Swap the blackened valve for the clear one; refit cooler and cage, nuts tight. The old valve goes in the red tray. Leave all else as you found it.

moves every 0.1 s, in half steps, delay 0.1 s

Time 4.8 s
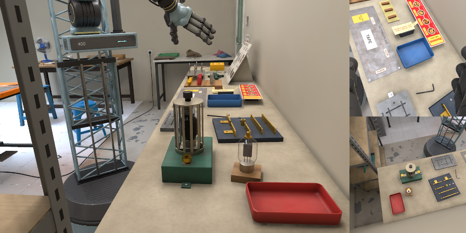C518 R521508556547569554581489442152t500408676i530590678m500590678r470590678e428369559

hold
B503500497
B512500490
B525500480
R500502494 B538499469
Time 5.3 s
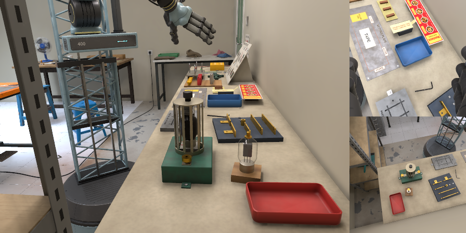C518 R521508549549569553579489440152t500408676i530590678m500590678r470590678e429369554

R500502494 B548498460
B557498454
B563497451
R501500498 B566497446
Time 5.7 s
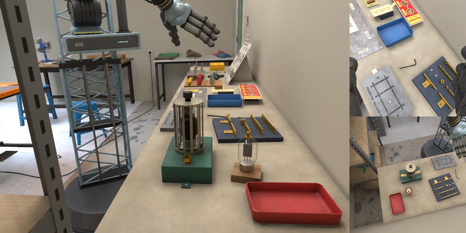C518 R519508510555569546571489431152t500408676i530590678m500590678r470590678e428369527

B567497446
R496498499 B565497448
B561497451
B553497456
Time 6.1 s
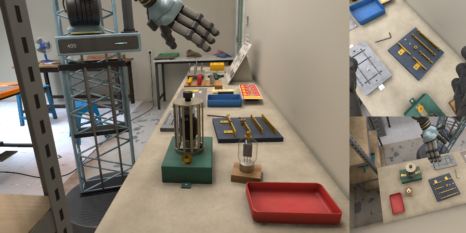C518 R510508464562569537560490420152t500408676i530590678m500590678r470590678e423369496

B544498465
R501498504 B533499474
B521499485
R503500505
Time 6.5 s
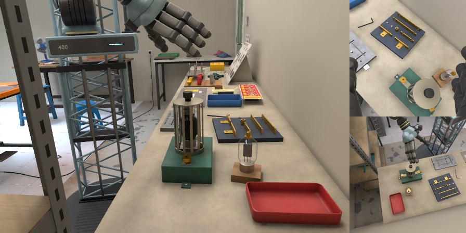C518 R503508441565569532553490416152t500408676i530590678m500590678r470590678e419369480

hold
hold
hold
hold
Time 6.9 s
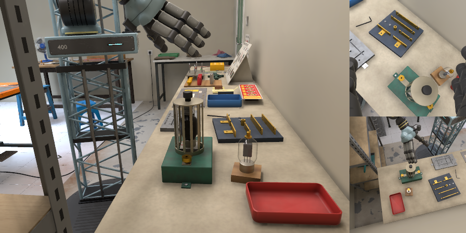C518 R503508441565569532553490416152t500408676i530590678m500590678r470590678e419369480

hold
hold
hold
B500500500
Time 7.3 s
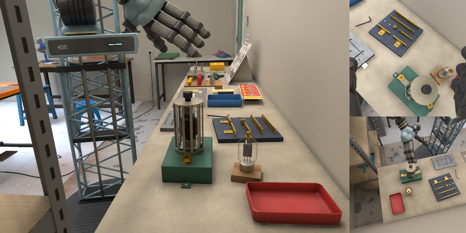C518 R503508441565569532553489416152t500408676i530590678m500590678r470590678e419369480

Ri500503499r500503499
Ri500513494r500513494
Ri500520490r500520490
Ri500528483r500528483
Ri500522485r500522485
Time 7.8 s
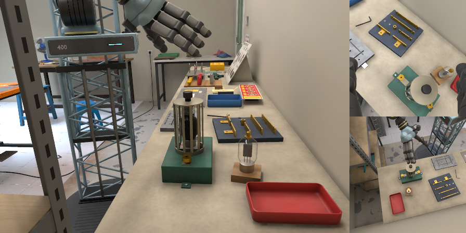C518 R503508441565569532553489416152t500408676i530605671m500590678r470605671e419369480

Ri500512491r500512491
Ri500506495r500506495
Ri500503497r500503497
hold
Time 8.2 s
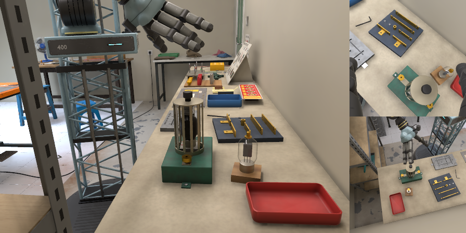C518 R503508441565569532553489416152t500407676i530623659m500590678r470623659e419369480

R504504508496494505500t500504500i500502498m500496500r500502498
R509512518493482517500t500507500m500493500
R518520529486472525500t500510500m500490500
R523524535480464529500t500511500m500490500
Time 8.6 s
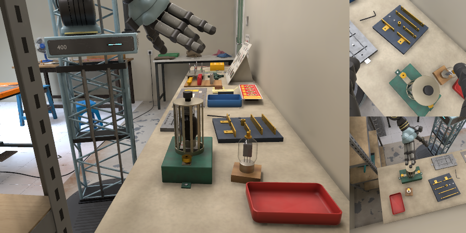C518 R504510445554577535563491423145t500414676i530622660m500583679r470622660e424369482

R524526537478460531500t500510499m500490499
R523528541473458531500t500508499m500496499e556500528
R523532545471454531500t500506500m500496500e543500522
R525532548468452528500t500497501m500497501e537502516
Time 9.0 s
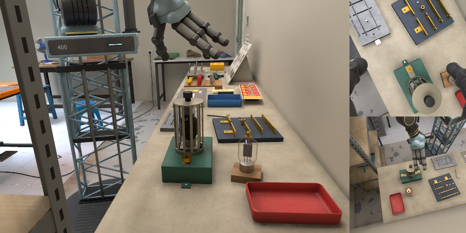C518 R509517453526591532584495446126t500425676i530622660m500574678r470622660e435369487

R524534550465452524500t500505502i500501499m500481502r500501499e538502519
R524534550464452520500t500498500i500503497m500499500r500503497e541502524
R519530544470458516500t500503499m500502499e541500530
R514522534476468509500t500502499i500505496r500505496
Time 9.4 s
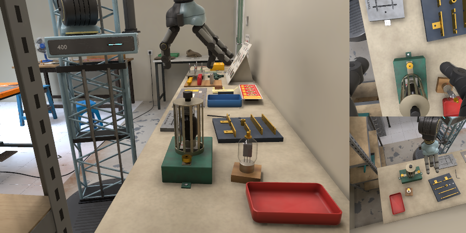C518 R513524462504599514597499478120t500425677i530621660m500568679r470621660e443369491

R509512518486482504500t500502499
R502502507
Ri500501499r500501499
hold
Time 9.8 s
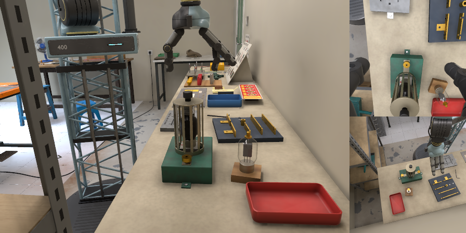C518 R515525464501600508599500486121t500427676i530625657m500571678r470625657e446369494

hold
hold
R498520493494500500500t500503500m500497500
R496542486487500502500t500507500m500493500
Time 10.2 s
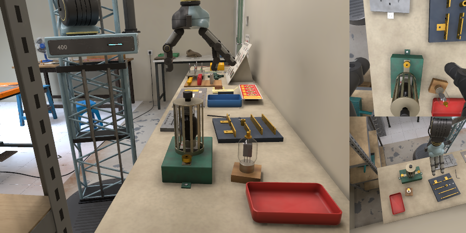C518 R514527464501600507599500485120t500427676i530625657m500570678r470625657e447369494

R498570480478500503500t500510500m500490500e551526498
R498588472469500505500t500510500m500489500e564536495
R497594470467500504500t500508500m500489500e577542502
R498588474470500503500t500506500m500489500e587544515
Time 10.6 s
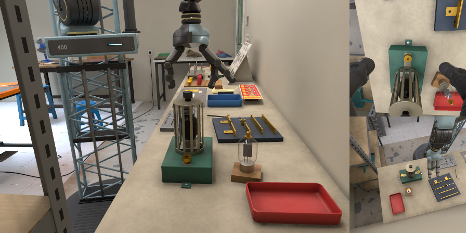C518 R514543458498599489599500485098t500437676i530625657m500558678r470625657e459377492

R498584474472500503500t500506500m500488500e595548526
R498584474472498502500t500507500m500488500e598556534
R497580476477498501500t500508500m500488500e597560537
R497566482485500501500t500508500m500488500e577552529
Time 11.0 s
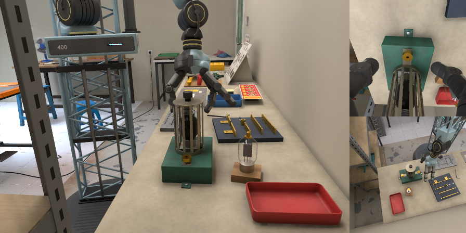C518 R513561452496596472599500485077t500444676i530625657m500544678r470625657e478388496

R496546486t500508500m500488500e553538519
R497524491t500510500m500488500
Rt500511500m500488500
Rt500512500m500495500
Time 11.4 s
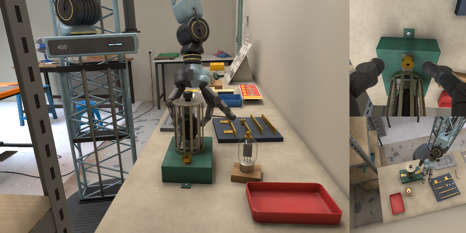C518 R513567450496595469599500485053t500454676i530625657m500530678r470625657e485393498

Rt500512500m500495500
Rt500512500m500497500
Rt500512500
Rt500505499i500499501m500492498r500499501
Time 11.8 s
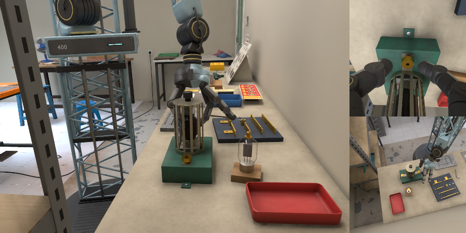C518 R513567450496595469599500485035t500467676i530625657m500525678r470625657e485393498

Rt500501500i500499500m500499500r500499500
Rt500502500i500499500r500499500
R501508498t500505499i500499500m500495499r500499500
R499520496501498498500t500514496i500497503m500482493r500497503
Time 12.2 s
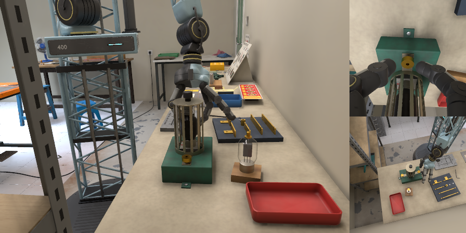C518 R513567450496595469599500485029t500471676i530623657m500523678r470623657e485393498

R500530494t500502500i500501499m500502500r500501499
R499534496t500499501i500502499r500502499
R509524497t500496502m500512504
R524512497
